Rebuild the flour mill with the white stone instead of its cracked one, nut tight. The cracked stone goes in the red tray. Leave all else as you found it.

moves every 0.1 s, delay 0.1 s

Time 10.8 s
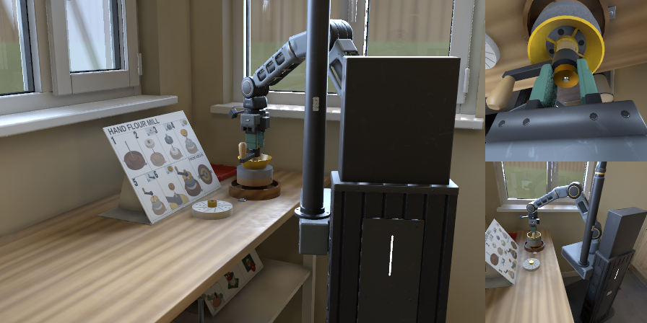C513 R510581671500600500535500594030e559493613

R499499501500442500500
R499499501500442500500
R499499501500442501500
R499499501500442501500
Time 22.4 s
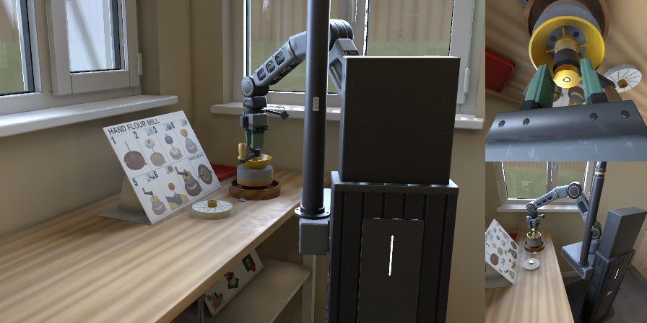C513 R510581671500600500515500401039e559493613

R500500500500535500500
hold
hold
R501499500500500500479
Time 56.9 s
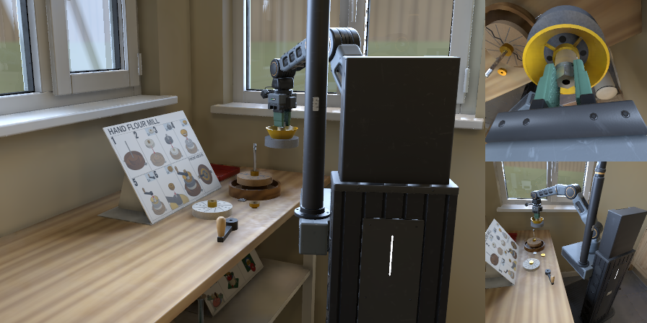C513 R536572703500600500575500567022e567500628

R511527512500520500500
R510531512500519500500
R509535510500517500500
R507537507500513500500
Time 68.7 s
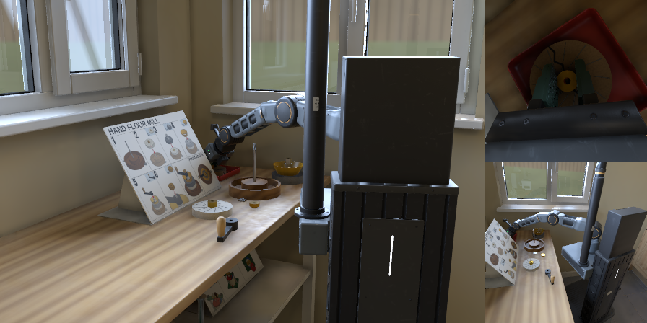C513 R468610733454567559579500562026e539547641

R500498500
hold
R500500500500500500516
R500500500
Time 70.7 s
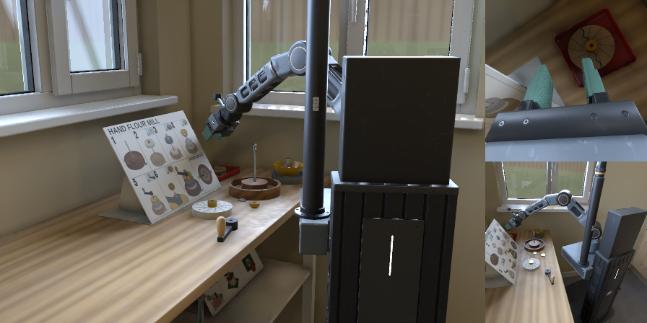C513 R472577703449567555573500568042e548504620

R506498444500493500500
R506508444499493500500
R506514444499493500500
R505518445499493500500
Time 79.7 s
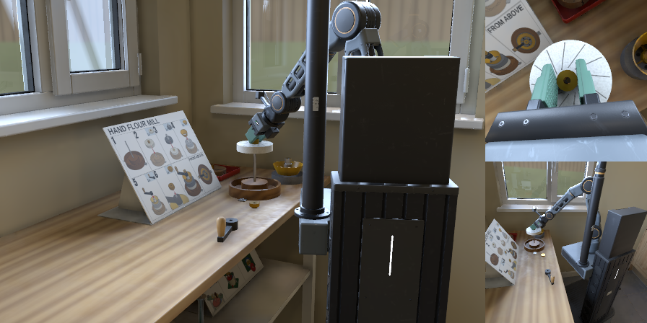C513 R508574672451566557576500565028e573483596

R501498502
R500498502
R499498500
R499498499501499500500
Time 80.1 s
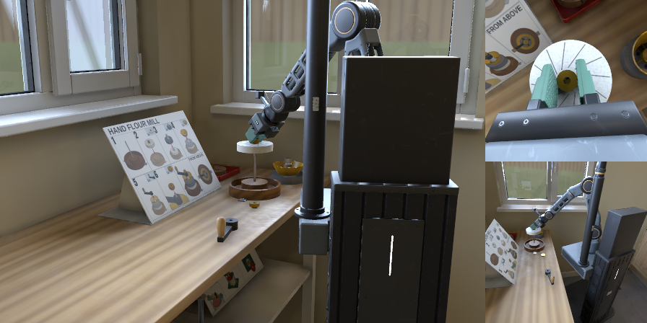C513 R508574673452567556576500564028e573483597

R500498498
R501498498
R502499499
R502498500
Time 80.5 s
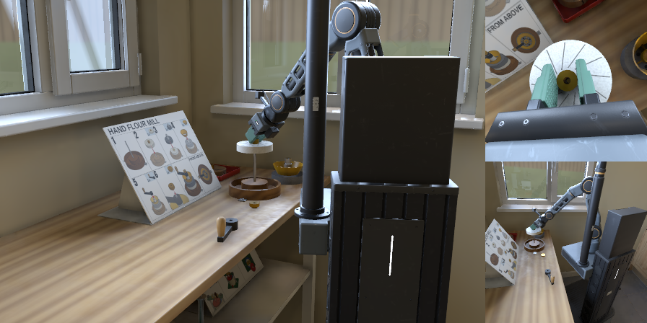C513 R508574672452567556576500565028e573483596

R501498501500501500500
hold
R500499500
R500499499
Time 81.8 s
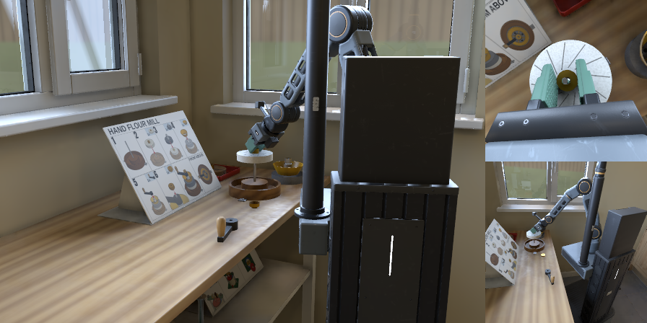C513 R508585672452567557576500565028e566487604

R501527500
R500526500
R500521500
R501515500
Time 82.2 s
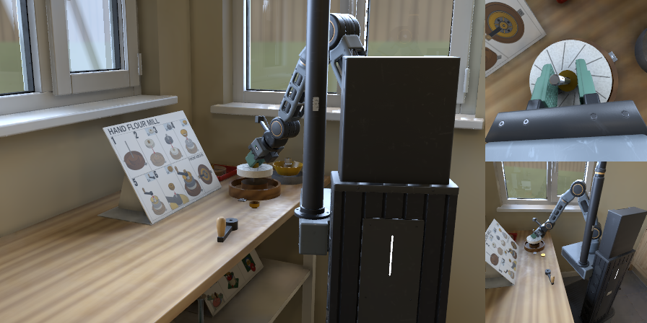C513 R508596673452567557576500564028e560491611

R501510500
R500506500
R500503500
hold
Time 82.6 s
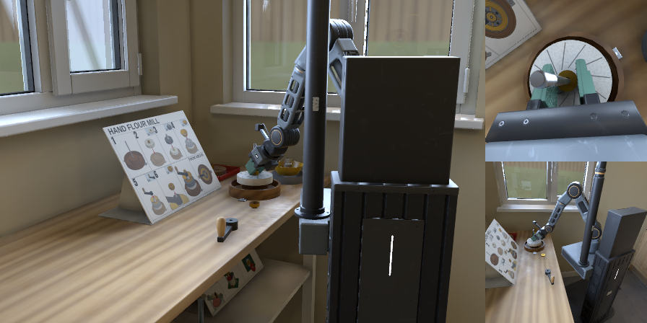C513 R508601673452567557576500564028e558493613

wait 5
R500500500500500500514
hold
hold
hold
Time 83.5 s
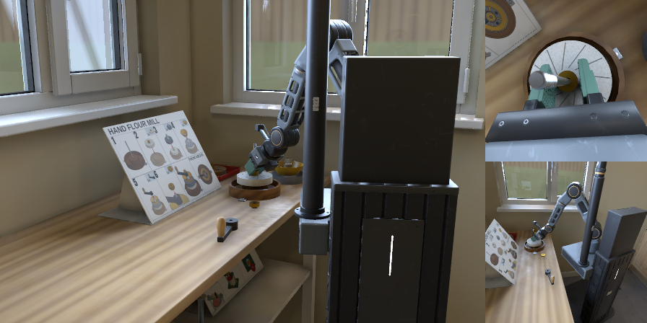C513 R508601673452567557576500564041e558493613

hold
hold
R501496499
R503487497
R505476495
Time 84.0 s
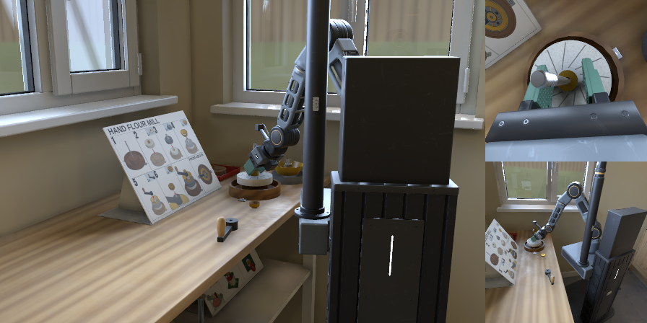C513 R508599672452567557576500564042e560492611

R505468494
R504462496
R502458498
R502455502499500500500
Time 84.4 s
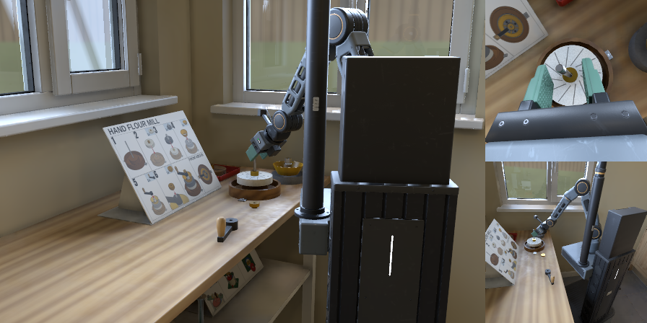C513 R510584670452567557576500564042e569485601

R505456507498502499500
R511465516495505496500
R518481527491507493500
R524496534488509491494
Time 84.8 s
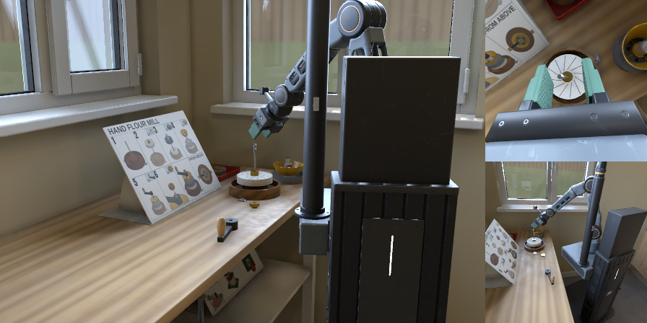C513 R514569676459573554580500560042e576482595

R527505536486510490500
R526509533485509490500
R523512530485508490500
R522514529484508491500
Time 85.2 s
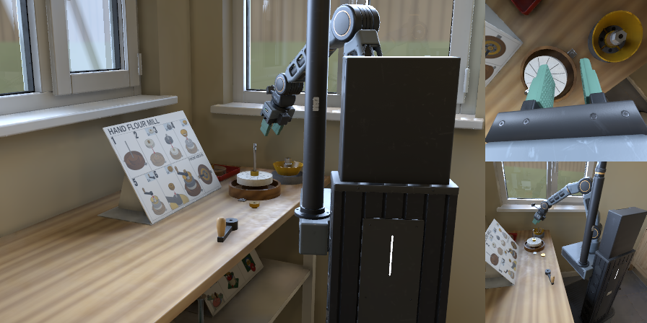C513 R525573690477588541587500549036e572486606

R522515527484507491500
R521515527484507491500
R521514526484507492500
R520516526483507493500
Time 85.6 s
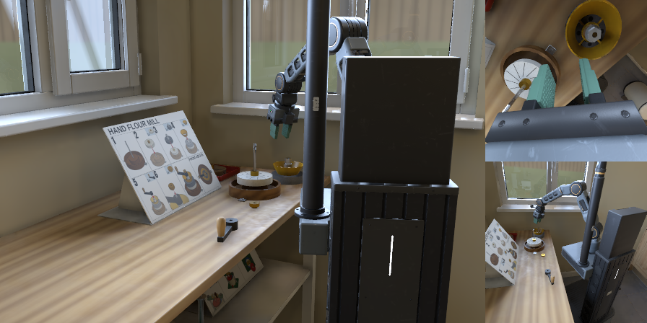C513 R534579702491598520592500540036e569494621

R520520525484506493500
R517524522486504494500
R510525513492503496500
R504521505497501499500
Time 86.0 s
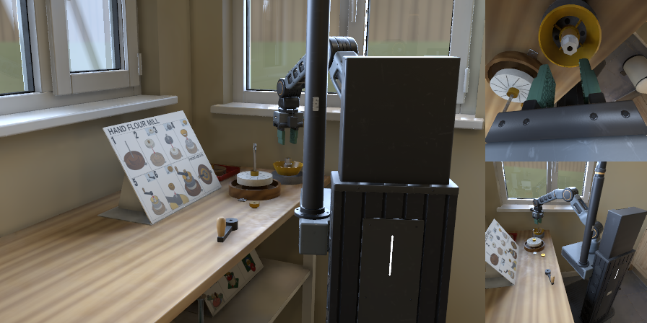C513 R541588710500600500594500533036e567507635

R501511501
R500503501500500500500
R500500500
hold
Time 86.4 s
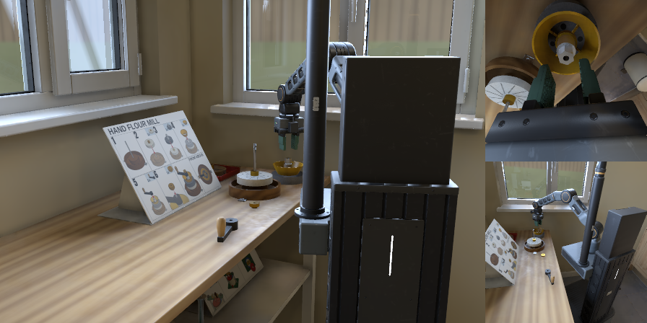C513 R541591711500600500594500533036e567508637

R500503500
R500511500500498500500
R500519500500497500500
R500522500
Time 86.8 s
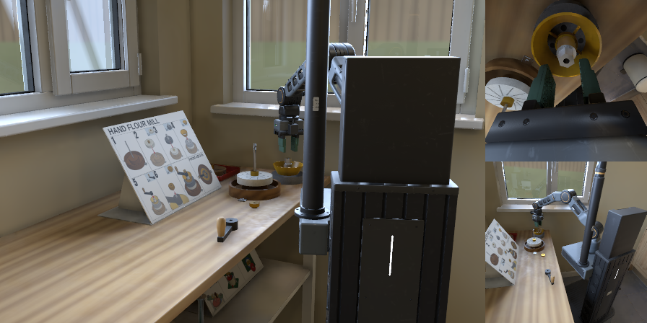C513 R541595711500600500594500535036e566510638

R500520500500499500500
R500518500500499500500
R500514500
hold
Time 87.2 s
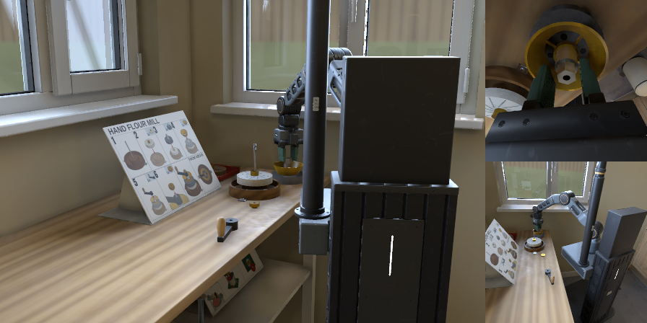C513 R541603711500600500593500536036e566513640

hold
R500499500500500500473
hold
hold
hold
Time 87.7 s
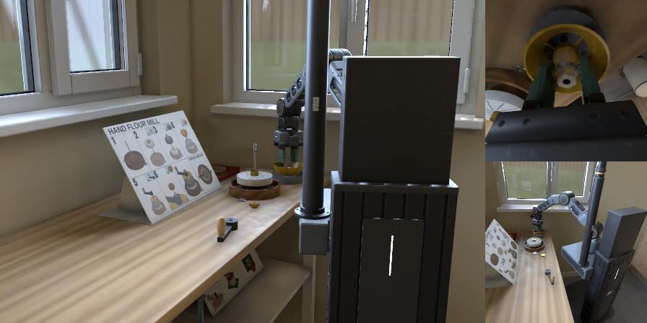C513 R541603711500600500593500536036e566513640

hold
hold
hold
hold
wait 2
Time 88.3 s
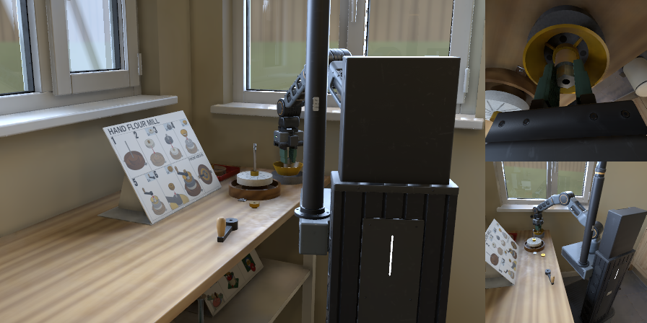C513 R541603711500600500593500536022e566513640

R500489500
R500476499500499500500
R498459498501496500500
R496447494501492500500
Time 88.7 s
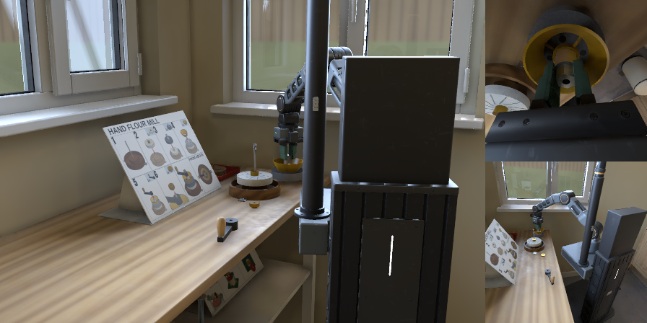C513 R541596710500600499592500538022e566510638

R492447491501487501500
R491453488500483501500
R490461487500481500500
R490465487501481500500
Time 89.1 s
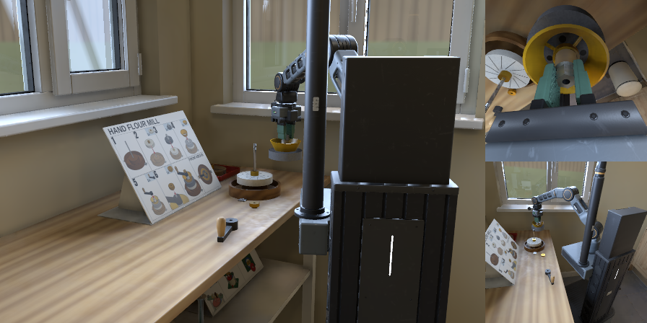C513 R538577706500600500581500558022e567502630

R489467486501481500500
R490467485500481500500
R488466484500481500500
R485467481500481500500
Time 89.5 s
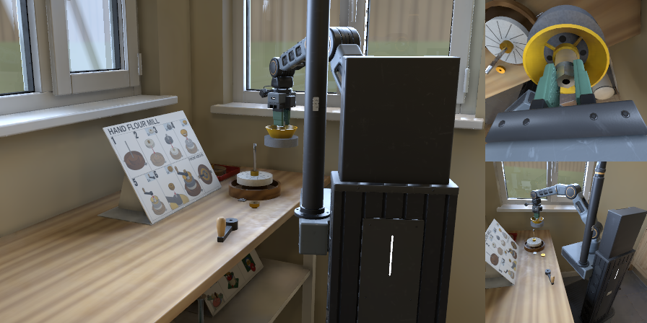C513 R533564700500600500562500579022e567497624

R480469474500482500500
R475472467500484500500
R470480460500489500500
R468488457500494500500
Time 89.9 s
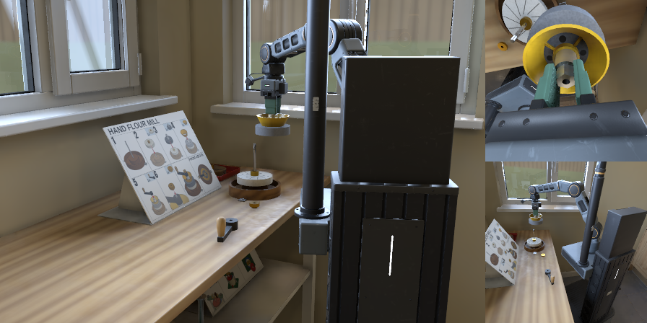C513 R522554687501600500543500590022e566491615

R469495458
R472499463
R481508474
R489515486500500501500
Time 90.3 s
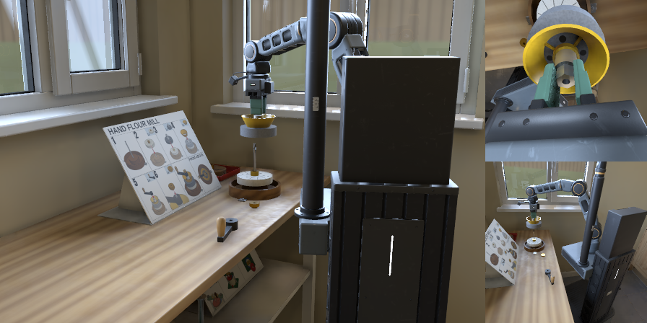C513 R511555672500600500541500591022e564489607

R497519495
R500517499
R501509500
hold
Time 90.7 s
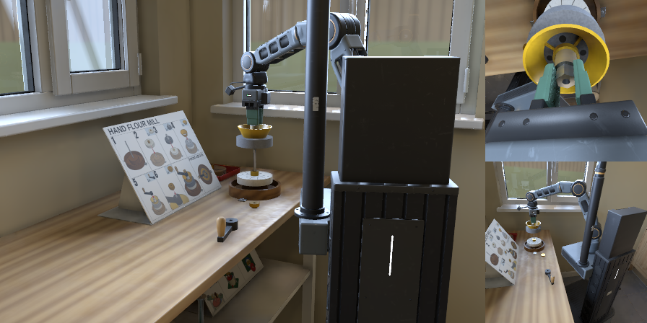C513 R510563671500600500541500591022e563489608

hold
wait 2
R500498500
R501500500
R501502500
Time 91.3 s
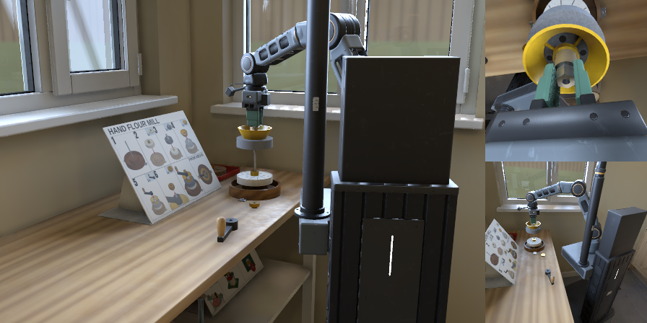C513 R510563671500600500541500591022e563489608

R501503499
R500502499
R500502499
R500502500
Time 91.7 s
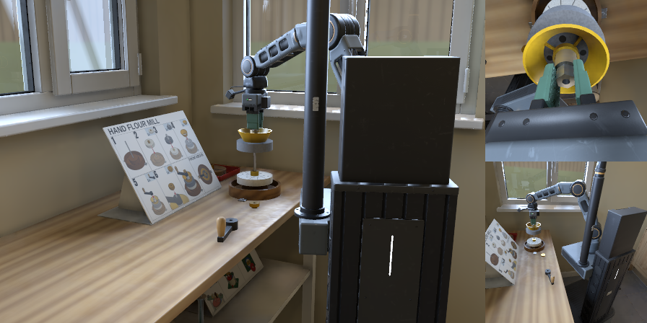C513 R510566671500600500541500591022e562490609

R501502500
R501502500
R501502500
R500502500
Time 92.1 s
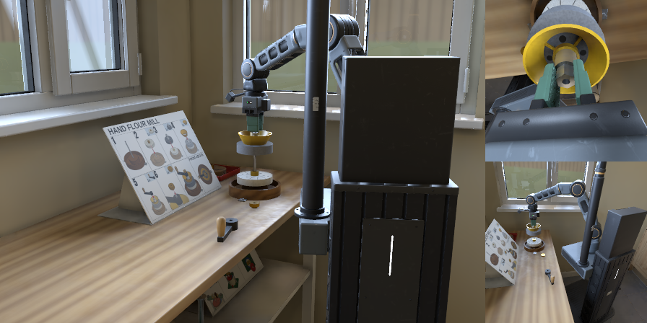C513 R510568671500600500541500591022e562490609

R500502499
R500502499
R501502499
R500502500
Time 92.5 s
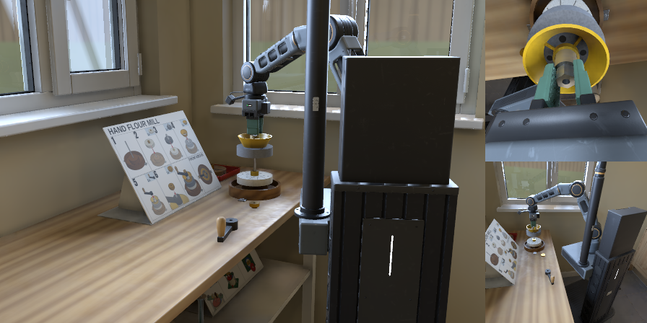C513 R510570671500600500541500591022e561491610

R500502500
R500501500
hold
hold
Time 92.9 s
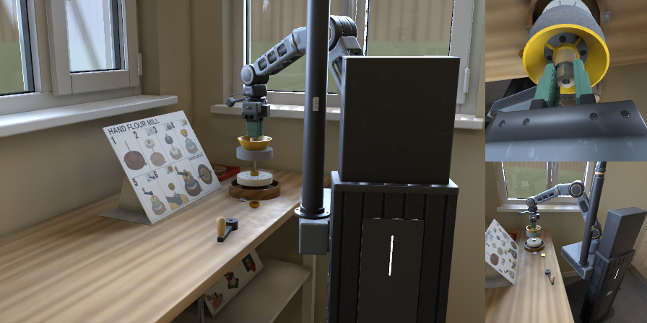C513 R510572671500600500541500591022e561491610

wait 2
R501506499
R501516499
R501524500
R500524500
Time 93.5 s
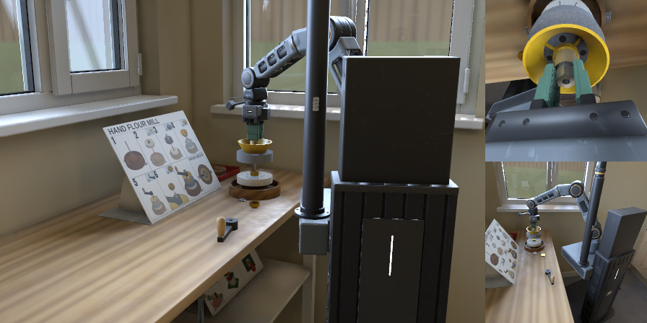C513 R510577671500600500541500591022e560492612

R500520499
R500515499
R501509500
R501506500
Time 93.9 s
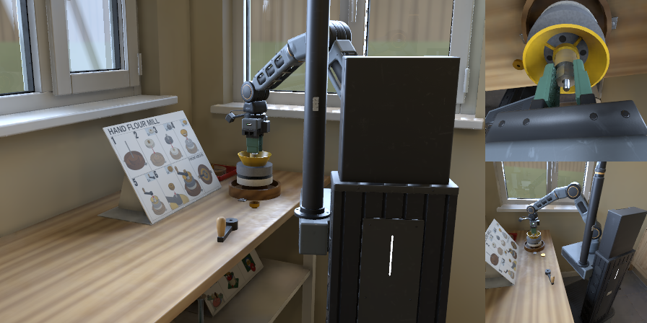C513 R510586671500600500541500591022e557494614

hold
hold
hold
R500497500
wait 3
R500500500500500500514
hold
hold
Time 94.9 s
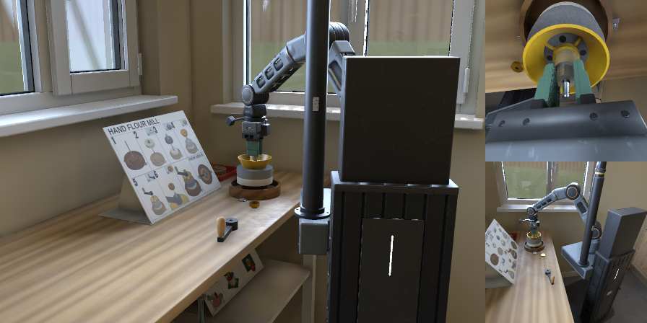C513 R510588671500600500541500591022e557495615

hold
hold
hold
R501496499
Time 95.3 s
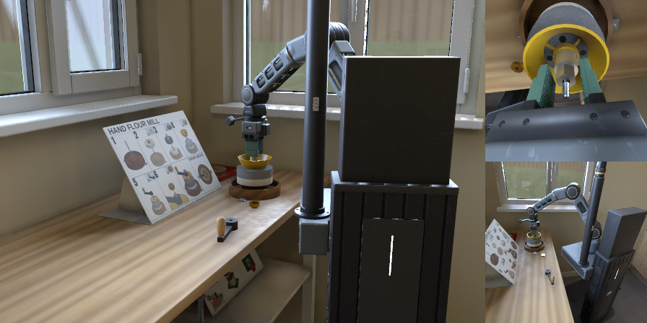C513 R510588671500600500541500591036e557495615

R501487499
R500476498
R499465497
R498462488
